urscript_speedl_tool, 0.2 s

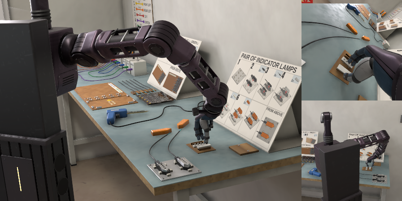R 138 573 1553, 0 100 0, -33 0 94, 28, tips 13 19 104, 20 60 105, 5 59 106, -8 33 56, -17 33 50. Base. Camera 615, -2 26 96, 100 7 0

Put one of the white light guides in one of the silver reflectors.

speedl(in_tool([0.000, 0.001, 0.051, 0.00, 0.00, 0.00]), a=5)
rq_move(193)
set_thumb([0.000, 0.013, 0.000])
set_index([0.000, -0.021, 0.000])
set_middle([0.000, -0.025, 0.000])
set_ring([0.000, 0.000, 0.000])
set_little([0.000, 0.000, 0.000])
set_base([0.000, 0.000, 0.00])
